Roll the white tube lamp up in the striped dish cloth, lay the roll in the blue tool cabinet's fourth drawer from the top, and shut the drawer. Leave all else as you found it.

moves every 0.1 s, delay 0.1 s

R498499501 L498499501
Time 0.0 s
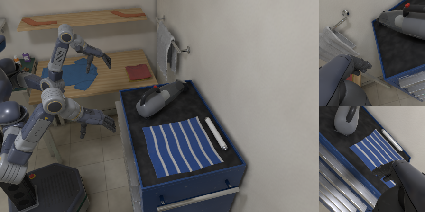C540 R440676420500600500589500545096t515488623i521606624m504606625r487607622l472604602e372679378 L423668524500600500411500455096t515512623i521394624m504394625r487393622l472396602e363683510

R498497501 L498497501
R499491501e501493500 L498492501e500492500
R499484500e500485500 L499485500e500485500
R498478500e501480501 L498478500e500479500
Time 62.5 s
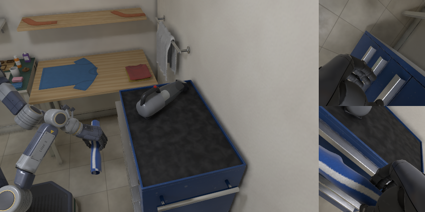C540 R431707429500600500595500532028t517523625i521566626m504565625r488563622l473561609e382688353 L408779517598516507517403484037t515479624i521427625m504427625r488426622l472424609e354688454

Rt499509498i500496499 L521540485489487497500e482532503
R499498501t499510498 L523534490491489497500e487530510
L525526496494493499500e493525515
Rt499509499 L527517501496496500500e504516521
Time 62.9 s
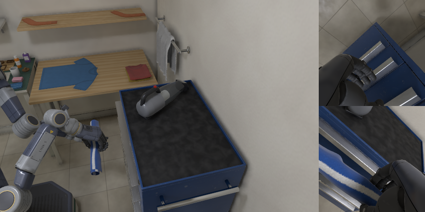C540 R431707429500600500595500532028t516523625i521567626m504565626r487564622l473561609e382688353 L418796512596514523515401501037t515479624i521427625m504427625r488426622l472424609e345703455

Rt499508499 L525510504e511507522
L518505505
Rt499507499i500497500 L510502504
R498499500
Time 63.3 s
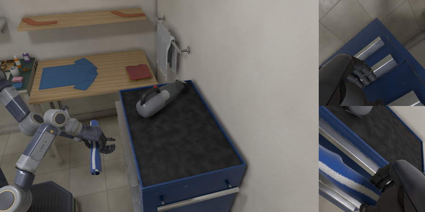C540 R431707429500600500595500532028t516523625i521567626m504565626r487564622l473561609e382688353 L428801514596515525515401504037t515479624i521427625m504427625r488426622l472424609e347708463

Rt499506499
hold
hold
hold
R499502501e501502500 L499502500e500503501
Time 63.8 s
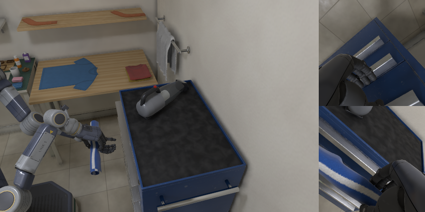C540 R431707429500600500595500532028t516523625i521567626m504565626r487564622l473561609e381688353 L428801514596515525515401504037t515479624i521427625m504427625r488426622l472424609e348708464

R499508501e500508500 L499508500e500509501
R499515500e500516500 L499515500e500516501
R499521500i500497499e499522500 L499521501e499523503
R499523501e499523500 L499524501e498524504
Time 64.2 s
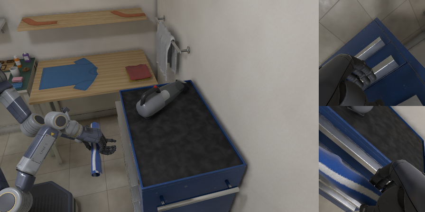C540 R431711429500600500595500532028t516523625i521567626m504565626r487564622l473561609e381692353 L428804514596515525515401504037t515479624i521427625m504427625r488426622l472424609e348712464

R498520501e500520500 L499521501e500522503
R498519501t499506499e500520500 L499519500e500520501
R499518500e500520501 L499518500e501519501
R499517500e501519501 L499517500e502518501
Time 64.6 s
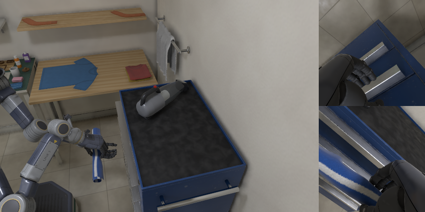C540 R431721429500600500595500532028t516523625i521567626m504565626r487564622l473561609e381701353 L428815514596515525515401504037t515479624i521427625m504427625r488426622l472424609e347722464

R499516501e501518500 L499517501e502518501
R499518501e501519500 L499519501e501520501
R498518501e501519500 L499518501e501520500
R498513501e502516501 L500513500e504515498
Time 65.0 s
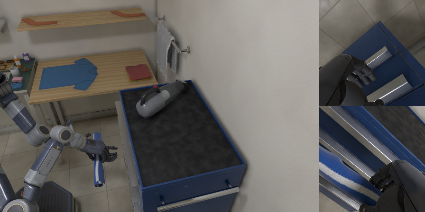C540 R431730429500600500595500532028t516522625i521567626m504565626r487564622l473561609e381710353 L428823514596515525515401504037t515479624i521427625m504427625r488426622l472424609e347731464

R499505501e502509501 L500506499e504507498
L499501500e502502500
Le500500502
hold
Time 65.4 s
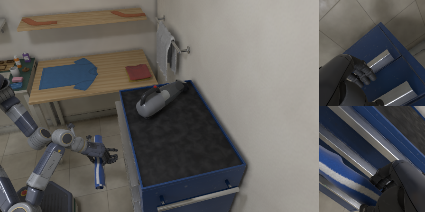C540 R431733429500600500595500532028t516522625i521567626m504565626r487564622l473561609e382714353 L428827514596515525515401504037t515479624i521427625m504427625r488426622l472424609e348734463

hold
hold
R499502500 L503500502
R498505500 L507499503
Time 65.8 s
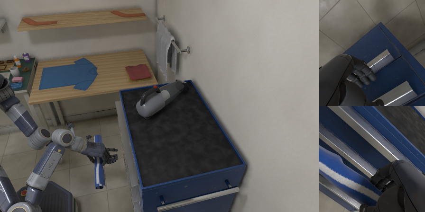C540 R431733429500600500595500532028t516522625i521567626m504565626r487564622l473561609e382714353 L428827514596515525515401504037t515479624i521427625m504427625r488426622l472424609e348734464

R498510501 L512499505
R499514501 L517499505
R499516500 L519500506
R499516500 L519500506
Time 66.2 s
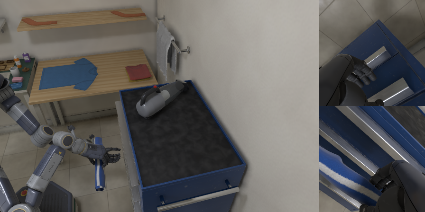C540 R431738429500600500595500532028t516522625i521567626m504565626r487564622l473561609e380717353 L434827515596515525515401504037t515479624i521427625m504427625r488426622l472424609e351734468

R498517501 L515499505
R498517501 L511499504
R498516500e494507498 L508499503500500499500
R499517500e494507498 L504500502t500497500i500504500m500504500r500504500l500504500
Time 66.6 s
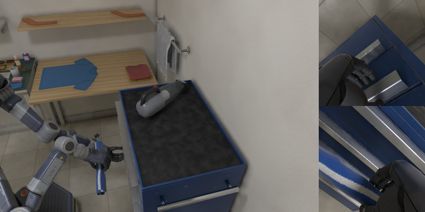C540 R431746429500600500595500532028t516522625i521567626m504565626r487564622l473561609e377722353 L441827517596515525515401504037t515479624i521427625m504427625r488426622l472424609e355734475

R499517500e494509499 L501499501t500496500i500505500m500505500r500505500l500505500
R498517501e494510500 Li500505500m500505500r500505500l500505500
R499517501e494509500 Lt500497500i500505500m500505500r500505500l500505500
R499517501 Lt500502500i500505500m500505500r500505500l500505500
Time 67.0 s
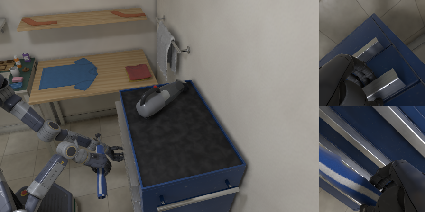C540 R430754429500600500595500533028t516522625i521567626m504565626r487564622l473561609e374725352 L443827518596515525514401504030t515476624i521431625m504431625r488431622l472429609e355735477

R499516500 L499500500i500505500m500505500r500505500l500505500
R498516500 Li500505500m500505500r500505500l500505500
R498517500 Li500505500m500505500r500505500l500505500
R499517501 Li500505500m500505500r500505500l500505500
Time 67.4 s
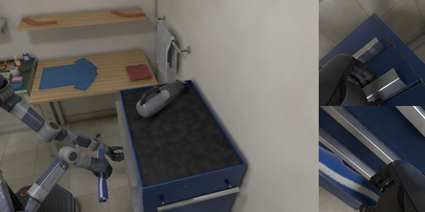C540 R430762429500600500595500532028t516522625i521567626m504565626r487564622l473561609e371730352 L443827518596515525514401504025t515478624i521437625m504437625r488437622l472435609e355735477

R499517501 Li500505500m500505500r500505500l500505500
R499517500e495506500 Li500505500m500505500r500505500l501500500
R498517500e495505500 Li500505500m500505500r500505500
R498516500 Li500506500m500505500r500505500
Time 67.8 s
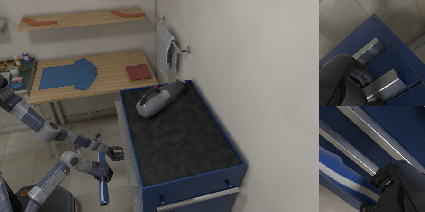C540 R430770429500600500595500532028t516522625i521567626m504565626r487564622l473561609e368733353 L443827518596515525514401504019t515478624i521444626m504444625r488443622l472439609e354735477

R499516500 Lt500493499i500504498m500501499r500506500l500501500
R499517500 Lt501479495i499511495m500503497r500503499
R498516501 L497498499t503467489i498517491m500506496r501506497l500502500
R498517501 L492499498t504465487i499517492m500507497r501507497l500503499
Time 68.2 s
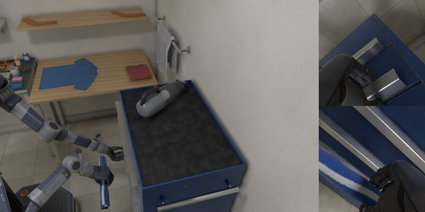C540 R430778429500600500595500532028t516522625i521567626m504565626r487564622l473561609e365736353 L443827518596514525514401504013t515476624i521446625m504448624r487447623l472438609e354735477

R499517500 L485500496t504466487i500520492m501506498r501507497l501504499
R498516500e497504501 L476500493t504465486i503521491m501506498
R497515499 L463501489m501507497l501503499
R497515499 L451501487
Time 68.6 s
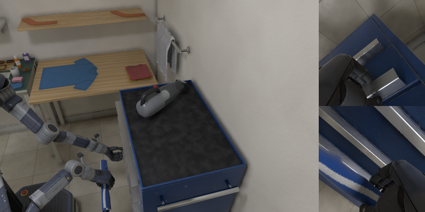C540 R431786430499600500595501532028t516522625i521567626m504565626r487564622l473561609e363739354 L440826517596513525513401503010t515473624i520445626m505450624r487446623l472438609e352736472

R498516500 L447501486
R499517501 L448501486
R499517501 L448500487
R499515500 L448500487
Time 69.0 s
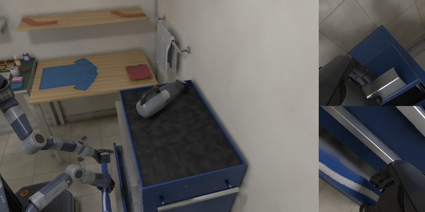C540 R430793429500600500595500532028t516522625i521567626m504565626r487564622l473561609e360742355 L419826512596513525513401503009t515473624i520446625m505452623r487447622l473438609e340737456

R499510500 L448501487
R499506501 L449500487e461502480
L455500489e464501484
L461501490e468500488
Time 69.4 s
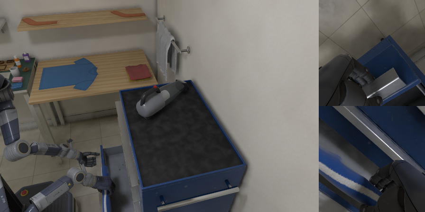C540 R430799429500600500595500532028t516522625i521567626m504565626r487564622l473561609e359744356 L397826506596513525513401503008t515473624i520446625m505452623r487447622l473438609e322739446

L467501492499500502500e457505494
L474501494e444513504
L483500497e452513510
L492500499t504464485i499520491m500504498r501505498l501502500e479506506
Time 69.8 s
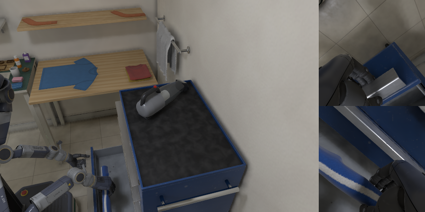C540 R430799429500600500595500532028t516522625i521567626m504565626r487564622l473561609e359744357 L383826502596513525513401503008t515473624i520446625m505452623r487447622l472438609e299742444

Le500500499
hold
R499499500
R499500500
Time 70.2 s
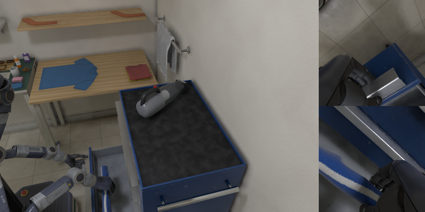C540 R430799429500600500595500532028t516522625i521567626m504565626r487564622l473561609e359744357 L381826502596513525513401503008t515473624i520446625m505452623r487447622l473438609e292745447

R499505501
R499512501e499501502
R499522500e497504504
R499531500e495508507
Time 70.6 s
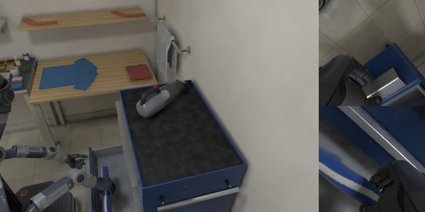C540 R430802429500600500595500532028t516522625i521567626m504565626r487564622l473561609e359744357 L381826502596513525513401503008t515473624i520446625m505452623r487447622l473438610e292745447

R499536501e494510509
R498538501e495510511
R499538500
R500537500
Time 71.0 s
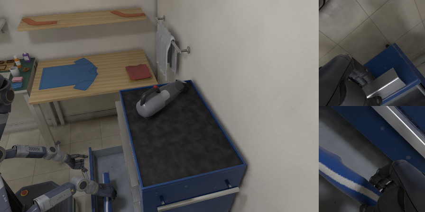C540 R430818429499600500595501532028t516522625i521567626m504565626r487564622l473561609e357748361 L381826502596513525513401503008t515473624i520446625m505452623r487447622l473438610e292745447

R501534501
R502529501
R504523501
R507519503 Lt506465485l500503499
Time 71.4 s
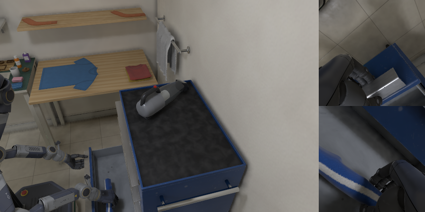C540 R431833429499600500595501533028t516522625i521567626m504565626r487564622l473561609e356752367 L381826502596513525513401503008t515473624i520446625m505452623r487447622l473438610e292745447

R510515504
R512511503
R512508503
R511507504
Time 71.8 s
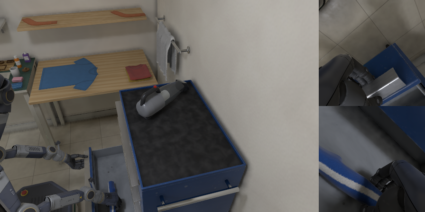C540 R435841431499600500595501533028t516522625i521567626m504565626r487564622l473561609e361752373 L381826502596513525513401503008t515473624i520446625m505452623r487447622l472438609e292745447

R511506503
R509504503
R506501502
R504500501t499505499m500499499
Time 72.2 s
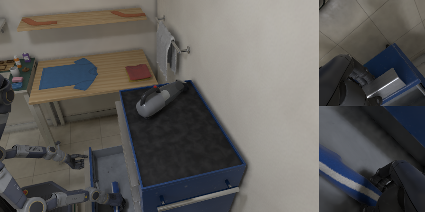C540 R440844432499600500595501532028t516522625i521567626m504565626r487564622l473561609e367750379 L381826502596513525513401503008t515473624i520446625m505452623r487447622l472438609e292745447

R502500501t499502500i500501500m500503500r500503500l499506500
Rt499497500i500508500m500509500r500510500l499514500
Rt499493499i500511499m500512499l500517500
Rt499493499i500510499m500510499r500510499
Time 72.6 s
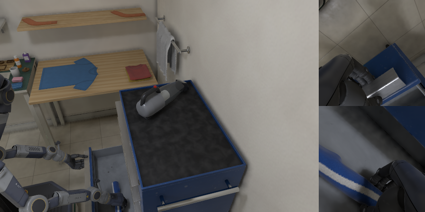C540 R441845432500600500595500532032t516522625i521569626m504569626r487568622l472567610e368750380 L381826502596513525513401503008t515473624i520446625m505452623r487447622l472438609e292745447

Ri500505500r500507499l501508499
hold
Rr500502500l500502500
R499498500 Ll502503499
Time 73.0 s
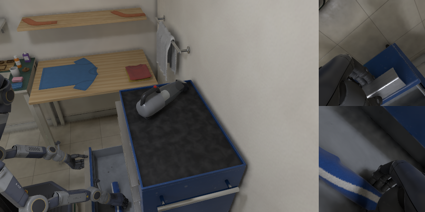C540 R441845432500600500595500532048t515515624i521579626m504578625r487578621l473581609e368750380 L381826502596513525513401503008t515473624i520446625m505452623r487447622l472438609e292745447

R499495500e502497496
R499491500e501497493
R499483501e499497489 Ll501502500
R498477500e497497485
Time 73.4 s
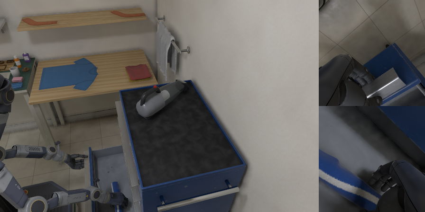C540 R441842432500600500595500532049t515515624i521578626m504578625r487579621l472581609e368749378 L381826502596513525513401503008t515473624i520446625m505452623r487447622l473438609e292745447

R497470499e496496482
R495465499e495495480
R493461499e494494479
R491459499e495493479
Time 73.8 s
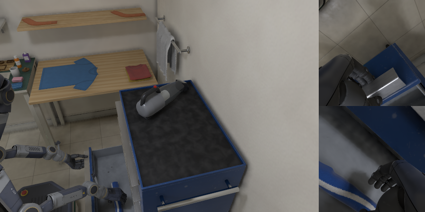C540 R439828432500600500595500532049t515515624i521578626m504578625r487579621l472581609e366748370 L381826502596513525513401503008t515473624i520446625m505452623r487447622l473437609e292745447

R491460498e496492481
R491464498e497493485
R494474499e499494490
R496484500e501496494
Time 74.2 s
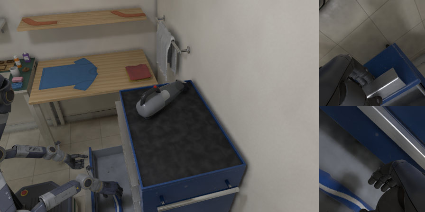C540 R436812431500600500595500532049t515515624i521578626m504578625r487579621l472581609e363745362 L381826502596513525513401503008t515473624i520446625m505452623r487447622l473437609e292745447

R498492501
R499497500
hold
Lm500504498l500503499
hold
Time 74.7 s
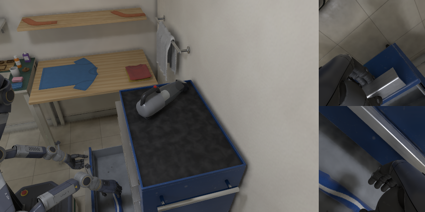C540 R435809431500600500595500532049t515515624i521578626m504579625r487579621l472581609e363744360 L381826502596513525513401503008t515473624i520446625m505452623r487447622l473438609e292745447

hold
R500499501
hold
R500499501
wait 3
R498497500 L503501502e515496496
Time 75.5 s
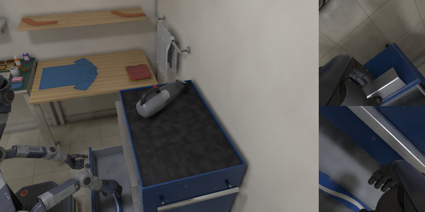C540 R436809431500600500595500532049t515515624i521578626m504578625r487579621l472581609e364744360 L381826502596513525513401503008t515473624i520446625m505452623r487447622l473438609e292745447

R496495499 L509501503e524496495
R494493498 L518501505e534496495
R492490497 L526501508e541497498
R490487495 L535500510e544499504
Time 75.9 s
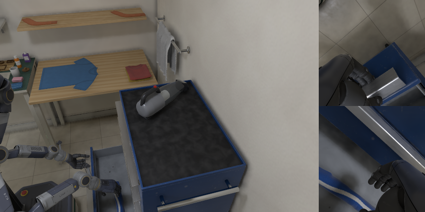C540 R434807430500600500595500532049t515515624i521578626m504578625r487579621l472581609e363744359 L385826503596513525513401503008t516473624i520446625m505452623r487447622l473438609e298744446

R488484495 L542500512e546501509
R487483494 L546501513e550499512
R487484494 L548501513e554495514
R489486495 L549500513e555492518
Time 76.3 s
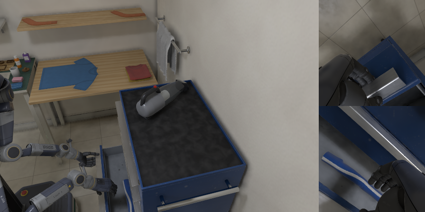C540 R429801428500600500595500532049t515515624i521578626m504578625r487579621l472581609e359743355 L401827507596513525513401503008t516473624i520446625m505452623r487447622l473438609e314746450

R492489497 L549500513e554490522
R494492498 L548500513e551489525
R496495499 L546500513e548488528
R498497500 L541500512e542487528
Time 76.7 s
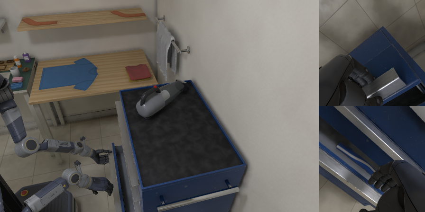C540 R426796426500600500595500532049t515515624i521578626m504578625r487579621l472581609e356742352 L422827512596513525513401503008t516473624i520447625m505453623r487448622l473438609e333744459

L535500510e536488528
L527500508e529488525
L521500507e524489522
L516500505e519491519
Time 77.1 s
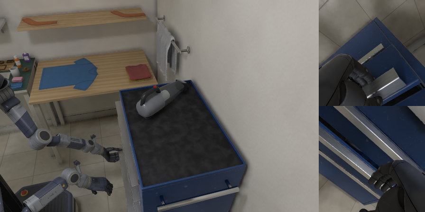C540 R425795426500600500595500532049t515515624i521578626m504578625r487579621l472581609e356741351 L437827516596514525513401503008t516473624i520447625m505453623r487448622l473438609e346741469

L512500504e516492516
L508500503e513492513
L502500502e510493509
L502500502e509494508
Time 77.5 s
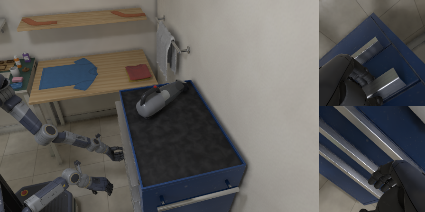C540 R426795426500600500595500532049t515515624i521578626m504578625r487579621l472581609e356741351 L443827518596514525513401503008t516473624i520447625m505452623r487448622l473438609e350740475

L503500502t504472491i499516494m500502499r500503499l500501500e509493508
Lt501490498i500505498m500501500r500501500e510493507
Lt500501500i501500500m500499500r500499500l500499500
Lt501502500i501499500m500498500r500498500l500498500
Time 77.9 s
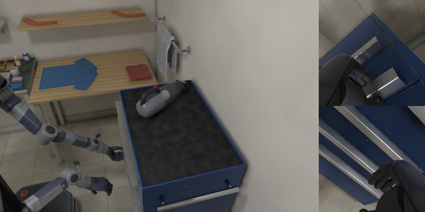C540 R425795426500600500595500532049t515515624i521578626m504578625r487579621l472581609e356741351 L443827518596514525513401503009t516473624i519445626m505452623r487447622l473438609e350740476

Lt501503500i500498500m500497500r500496500l500497500
Lt500503499i500497499m500495500r500495500l500495500
Lt500509500i500484500m500486501r501484500l500489500
Lt499512501i501483500m500481502r501487499l500489500
